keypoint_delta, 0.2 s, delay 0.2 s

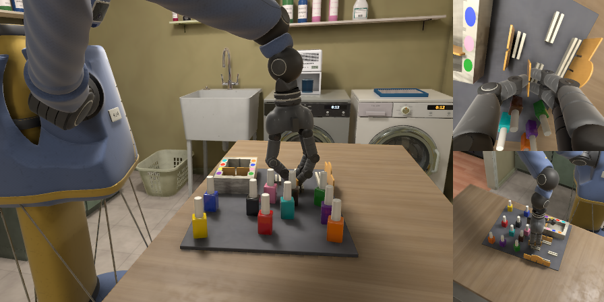R 152 301 770, 9 100 1, 99 -9 12, 0, tips 0 -10 176, 15 10 177, -15 10 177. Base. Camera 348, -1 29 96, 100 3 0

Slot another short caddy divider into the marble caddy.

R496482501500501501500501502t500520489i500485493m500485493 B500500500
